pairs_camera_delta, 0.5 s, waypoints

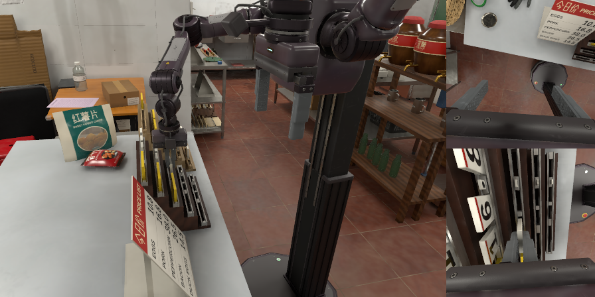R -180 51 1134, -4 89 46, 97 -7 22, 7. L 88 -52 538, -3 89 46, -34 -44 83, 110. Base. Camera 743, 3 -89 -46

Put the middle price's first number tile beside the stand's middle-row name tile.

R: position x=+0 y=+11 z=+7 rotation rx=-0.1 ry=-0.2 rz=-0.3 grip=-7 | L: position x=+0 y=+0 z=+0 rotation rx=-0.1 ry=+0.0 rz=+0.0 | base forward=+0 left=+0 turn_left=+0.0
